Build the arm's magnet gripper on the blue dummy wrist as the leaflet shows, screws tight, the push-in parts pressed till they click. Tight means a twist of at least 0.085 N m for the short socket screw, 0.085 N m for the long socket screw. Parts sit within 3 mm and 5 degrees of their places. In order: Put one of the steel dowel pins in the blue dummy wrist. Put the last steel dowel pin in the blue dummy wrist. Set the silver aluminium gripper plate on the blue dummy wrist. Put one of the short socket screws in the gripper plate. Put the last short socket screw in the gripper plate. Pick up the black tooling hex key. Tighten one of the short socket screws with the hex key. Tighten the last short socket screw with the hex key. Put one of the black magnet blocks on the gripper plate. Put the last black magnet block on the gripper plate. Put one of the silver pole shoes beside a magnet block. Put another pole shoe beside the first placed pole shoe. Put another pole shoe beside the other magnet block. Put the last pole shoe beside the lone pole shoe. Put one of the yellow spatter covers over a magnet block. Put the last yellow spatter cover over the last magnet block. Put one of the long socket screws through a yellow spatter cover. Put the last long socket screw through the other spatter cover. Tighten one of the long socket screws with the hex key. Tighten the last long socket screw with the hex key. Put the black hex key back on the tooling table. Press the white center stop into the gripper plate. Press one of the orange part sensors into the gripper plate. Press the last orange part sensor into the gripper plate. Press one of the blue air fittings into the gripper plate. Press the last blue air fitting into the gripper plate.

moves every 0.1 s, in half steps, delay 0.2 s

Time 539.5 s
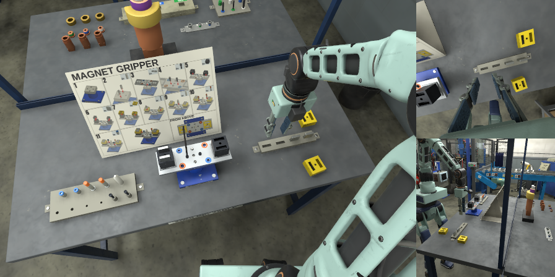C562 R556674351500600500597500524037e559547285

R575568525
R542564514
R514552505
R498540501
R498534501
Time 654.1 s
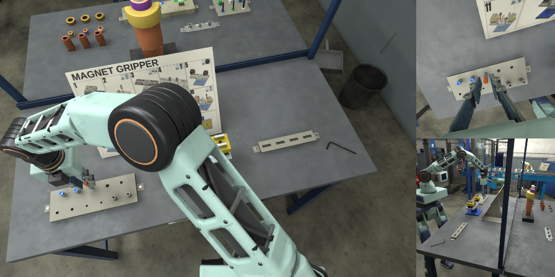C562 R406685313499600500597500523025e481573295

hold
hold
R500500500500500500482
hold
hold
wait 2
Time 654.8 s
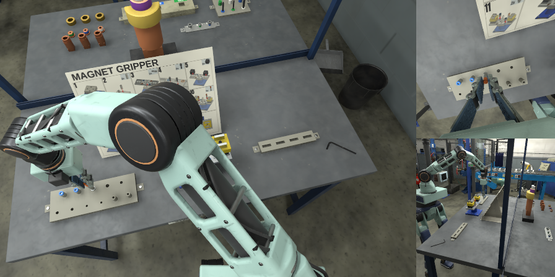C562 R406685313499600500597501523011e481573295

hold
hold
R500500500500500500504
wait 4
R503478500
R510456500500494500500
R537442500500474500500
R566440499500454500500
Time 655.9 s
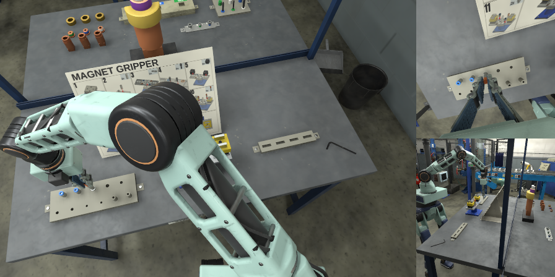C562 R407684313499600500597501523011e482571295

R594444501500436500500
R609456500499426498500e595446508
R614466501499420496500e599454507
R614470501499420496500
R616470500498418497500
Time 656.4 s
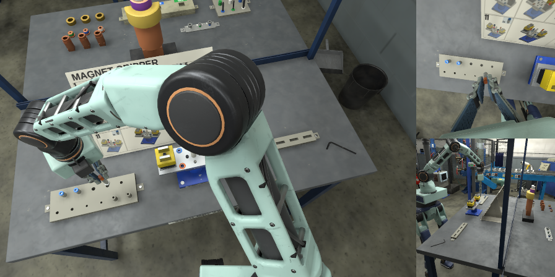C562 R426669312498600501576501565011e502556294

R619470501499418498500
R618472506499422498500
R614470514498424497500e598478476
R598470530498440497500e585490485
R577478545499460498500e564500493
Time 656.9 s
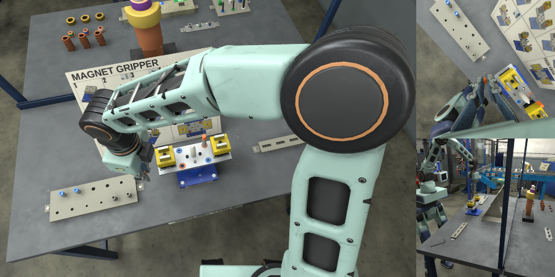C562 R458661312498600501510499599011e530544288

R553498553499478498500e539512514
R530520552e515520528
R516536535e502520530
R505538514e495516524
R501524502e495506511
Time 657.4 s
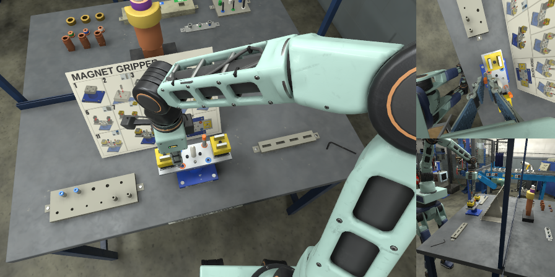C562 R478658323500600499477500597011e545545288

Re497502502
hold
hold
hold
hold
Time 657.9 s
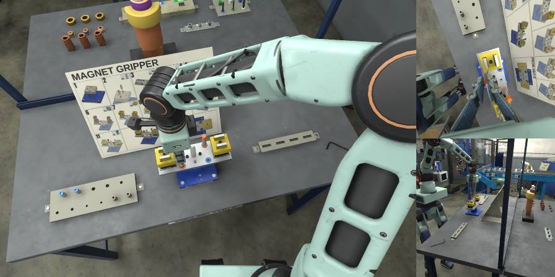C562 R478664325500600500477500597011e545547291

hold
R500504500
R500510500
R499512498
R499510498
R500506500
hold
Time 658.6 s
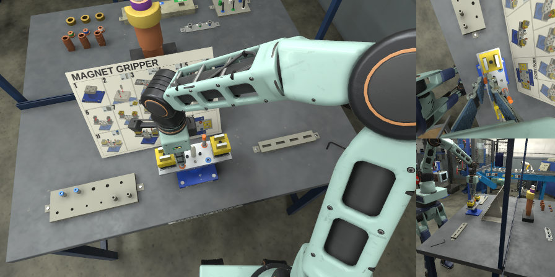C562 R478666325500600500477500597011e544548292

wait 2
R500502500
R500506500
R500508500
R500508500
hold
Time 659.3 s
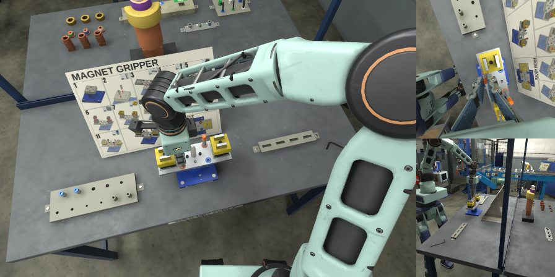C562 R478667325500600500477500597011e544548293

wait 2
R500506500
R500502500
R500498500
hold
R500496500
hold
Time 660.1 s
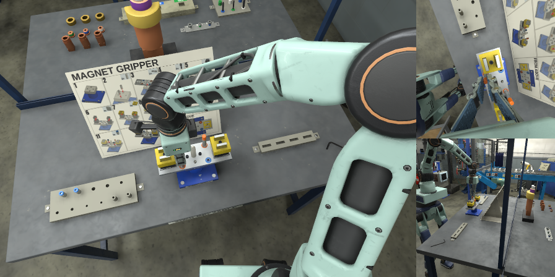C562 R478667325500600500477500597011e544548293

hold
R500498500
R500500500500500500514
R500500500500500500511
hold
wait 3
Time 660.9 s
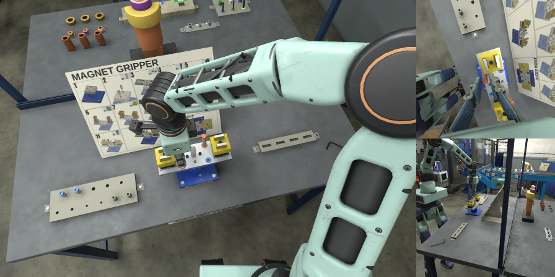C562 R478667325500600500477500597022e544548293

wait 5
R500478500
R497454500500502500500
R482442496500510500500
R460450492500522500500
R425476485499540498500e449500507
R399506479499556498503e423516526
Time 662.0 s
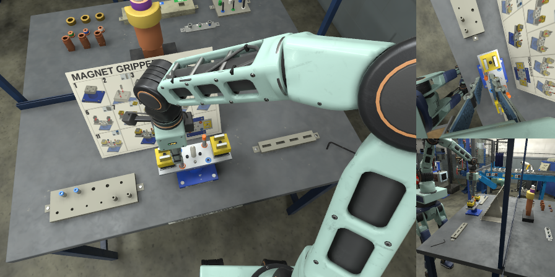C562 R475657324499600500482499598022e544545288

R386528479500562500500e408524530
R385538477501562502500e404530527
R384542476501564502500e400536523
R386544476501564502504e399540514
R388544478501562502500e401542507
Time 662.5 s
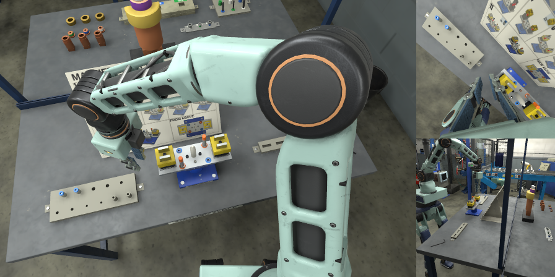C562 R447661319500600500536500593022e523549294

R388544478501562502500e400548501
R385546477502562503500e399554494
R388548478502560503500
R396554479502558503500
R404562483502554503503
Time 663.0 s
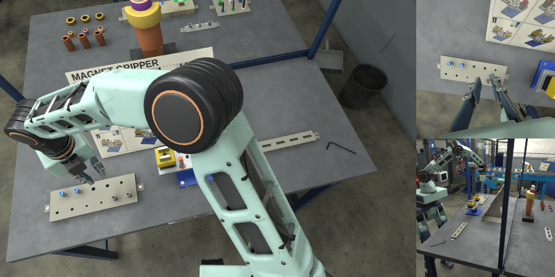C562 R415674314501600500582500557026e494563297

R429566487501540502500
R458564493501524502500
R483552500
R497536502501502504500
R501520502
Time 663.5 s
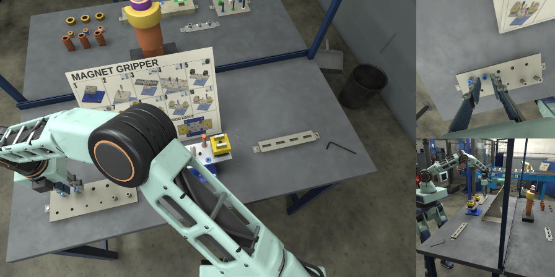C562 R396690310501600500597499523029e472581292

hold
hold
hold
hold
hold
hold
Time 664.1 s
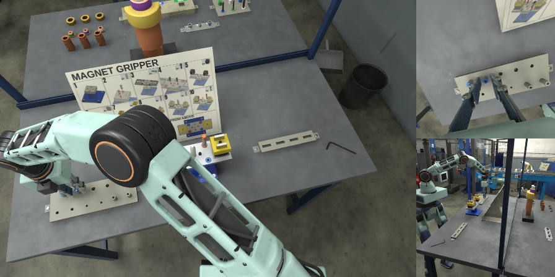C562 R396694310499600500597501523029e472583293

R500500500500500500479
hold
hold
hold
hold
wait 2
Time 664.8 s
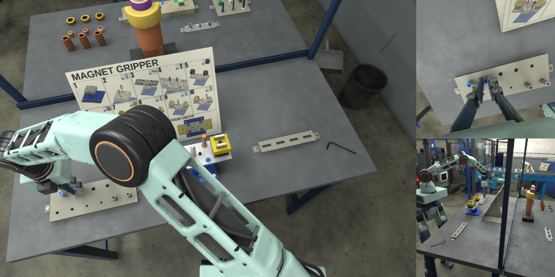C562 R396694310499600500597501523013e472583293

R500500500500500500504
hold
hold
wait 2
R502478499500502500500
R510456500500506500500
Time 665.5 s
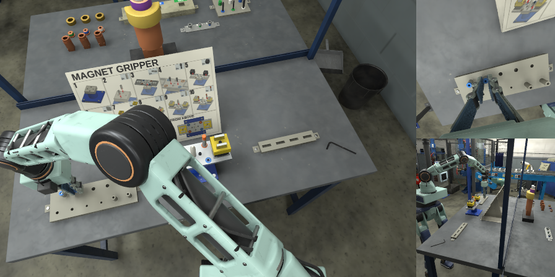C562 R396694310499600500597501523013e472583293

R542444500500520500500e540444501
R575446498500536500500e559422499
R601450496499550498500
R613464495499556498500
R618474496499560498500
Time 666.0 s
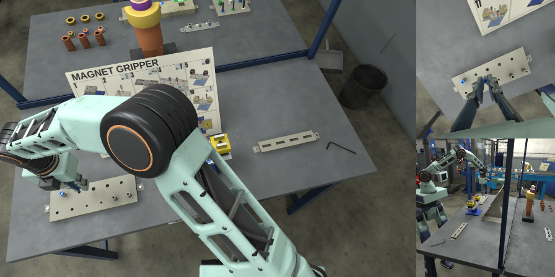C562 R407682310498600501600502503013e480570292

R619478498498560497500
R621480497498560497500
R621480497499562498500
R621478497499562498500
R624478497499562498500
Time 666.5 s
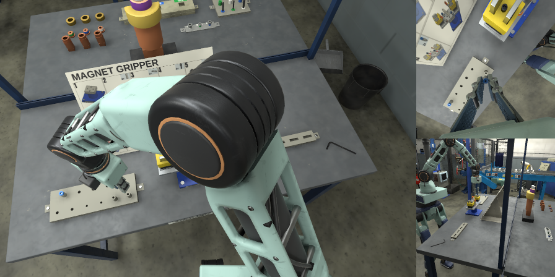C562 R440675307499600501586502449013e500549283

R618480499499558498500
R618480503499558498500
R618478516499554498500
R613476534499548498500
R596478561498534497500
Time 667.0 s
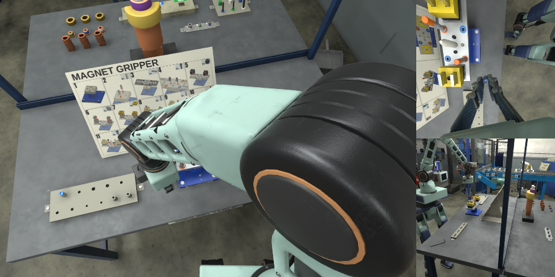C562 R473669307499600501544502410013e517536267

R577482583498520497500
R557500589499508498500e514514547
R540520580e508520559
R522534551e500520552
R508538521
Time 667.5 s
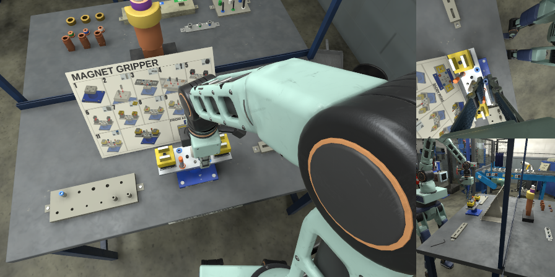C562 R496666325499600499522500403013e526534267

R502524506
hold
hold
hold
hold
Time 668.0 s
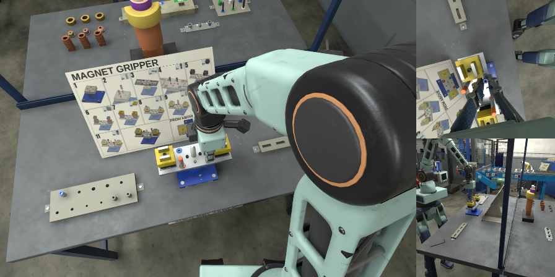C562 R498672329499600500523500403013e526538276

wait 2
R498506501
R498510501
R500512500
R500510500
R500506500
hold
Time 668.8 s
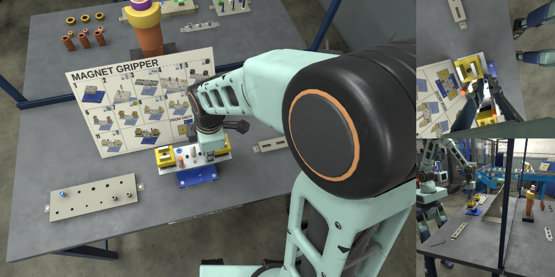C562 R498674330500600500523500403013e525539277

hold
R500504500
R500506500
R500508500
R500508500
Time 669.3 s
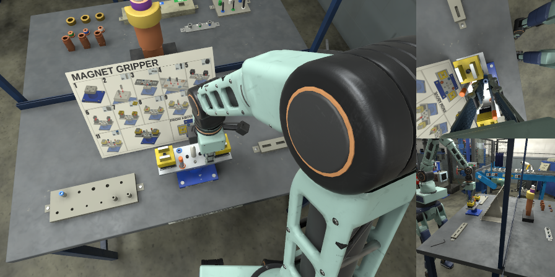C562 R498675330499600500523500403013e525539278

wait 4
R500502500
R500498500
hold
hold
hold
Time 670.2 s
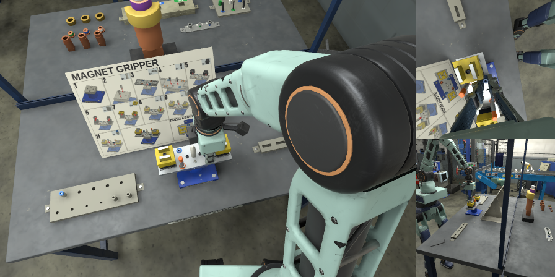C562 R498675330499600500523501403013e525539278

hold
R500500500500500500514
R500500500500500500511
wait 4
R500478500
R499452498
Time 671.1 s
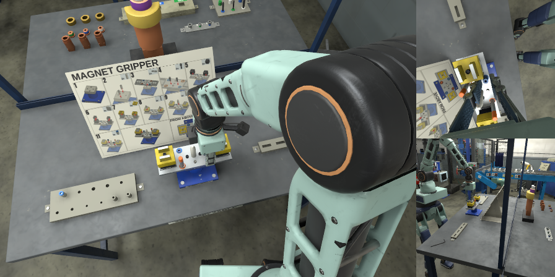C562 R498675330499600500523501403024e525539278

R494420499500498500500
R486404498500494500500
R459416490500484500500
R426444482500470500500
R399480479499460498500
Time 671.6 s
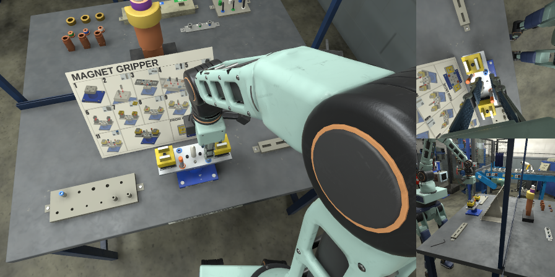C562 R496659329499600501525501403024e527534267

R384506476499454498500
R381524475500452500500
R385530474500454500500
R387532473498454501500
R385534474500454503500
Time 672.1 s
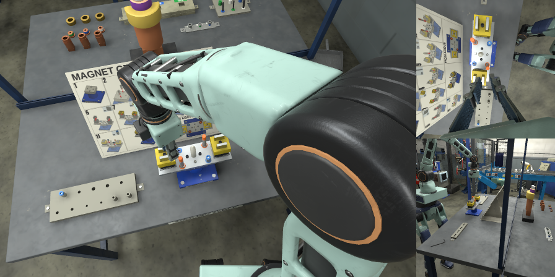C562 R469655324500600501559501419024e520536271

R386534476501454502500e443542544
R384534473501454502503e437548543
R384534476500454503500
R386534476500454503500
R386534476502454503500
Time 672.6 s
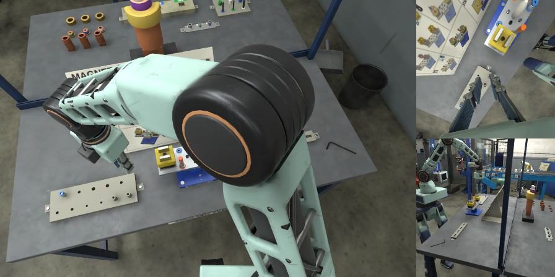C562 R437664318501600500588499453025e503548284

R385534474502454503500
R385536474501454502500
R386542476500454503500
R398554478500458503500
R410562481501464502500
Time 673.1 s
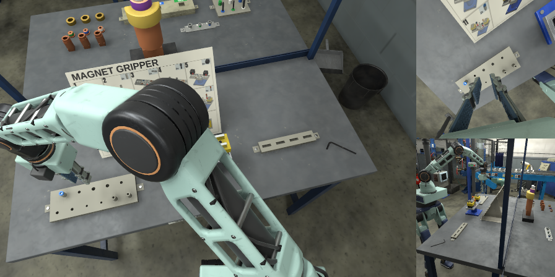C562 R405673311501600500600499495027e481567289

R440562489502476503500
R472556495502490503500
R491544501
R498536501500498503500
R501518502
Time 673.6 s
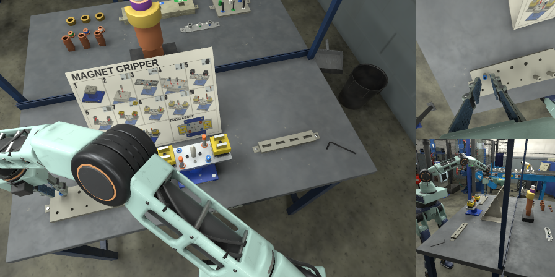C562 R385689308500600500597500523027e465588288

hold
hold
R500500500
hold
hold
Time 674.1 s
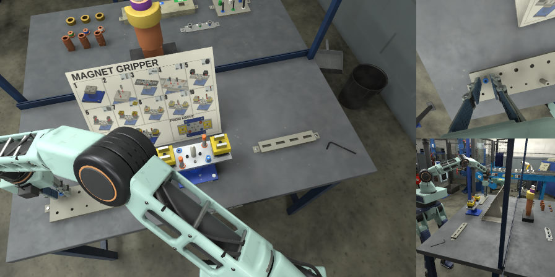C562 R385694308499600500597501524027e464590288

hold
R500500500500500500481
hold
hold
hold
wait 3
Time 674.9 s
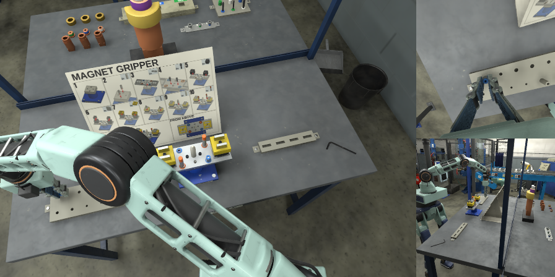C562 R385694308499600500597501524013e464590288

R500500500500500500504
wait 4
R502480499e506492505
R507458503500494500500
R530440511502476499500
R554430517500454500500
R580432521499434498500
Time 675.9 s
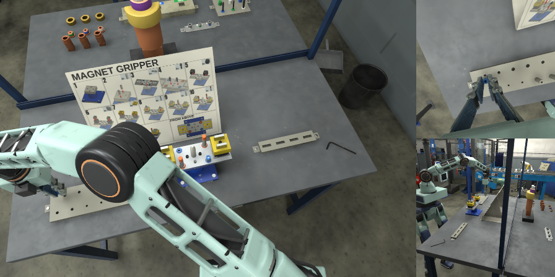C562 R386688308499600501596501528013e466588289

R593444526499422498500
R600454529499414498500
R600460529498416497500e590454536
R601462531499416496500e592462532
R602460532500416497500
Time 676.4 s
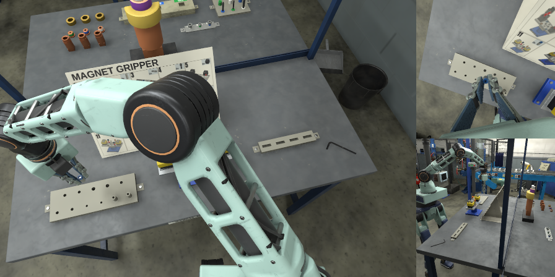C562 R410672314498600501557500582013e487568296

R605458533499424498500
R603458534498438497500
R603460539498452497500
R602460542499464498500e590472494
R603458544499478498500e585474488
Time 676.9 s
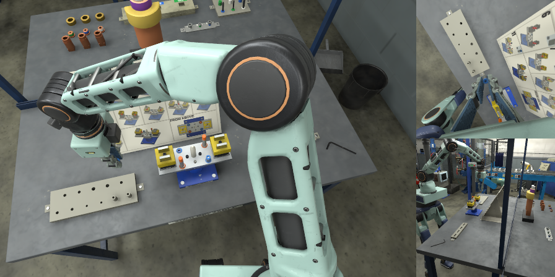C562 R438661322499600501491499600013e514556300

R603462547499490498500e578476478
R597480546e568482481
R592500542e556492489
R571532533500500497500
R545558522
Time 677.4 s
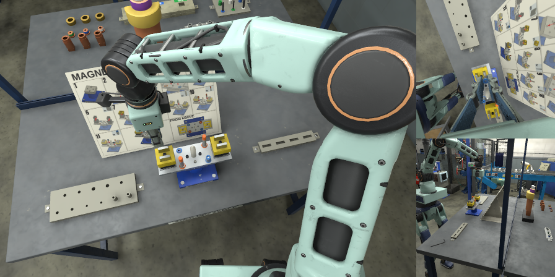C562 R467652334499600500477499597013e536549295

R518560512
R504546505
R502538499
R500534497
R500530500
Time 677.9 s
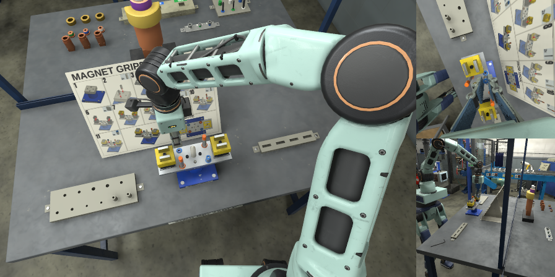C562 R475665337500600500477500597013e541552298

R498526501
R500516500
R500506500
R500500500
hold
